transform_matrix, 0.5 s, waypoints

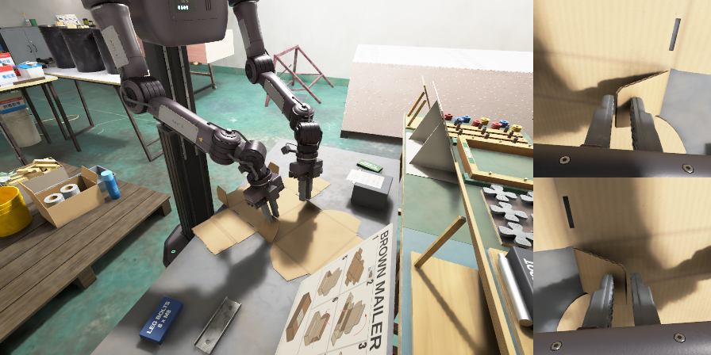R 532 -70 58, 21 15 -97, 2 99 16, 16. L 541 75 57, 19 -18 -96, 9 98 -16, 16. Base. Camera 951 -505 605, -59 58 -56, 70 71 0
right matrix: -0.978 0.017 0.207 0.532 0.050 0.987 0.155 -0.070 -0.202 0.162 -0.966 0.058; gripper: 0.016
left matrix: -0.977 0.090 0.195 0.541 0.055 0.982 -0.178 0.075 -0.207 -0.163 -0.965 0.057; gripper: 0.016
base: 0.000 0.000 0.000

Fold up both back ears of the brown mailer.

right matrix: -0.977 0.010 0.213 0.532 0.050 0.982 0.182 -0.058 -0.207 0.188 -0.960 0.023; gripper: 0.022
left matrix: -0.976 0.095 0.196 0.539 0.055 0.978 -0.200 0.064 -0.210 -0.184 -0.960 0.023; gripper: 0.021
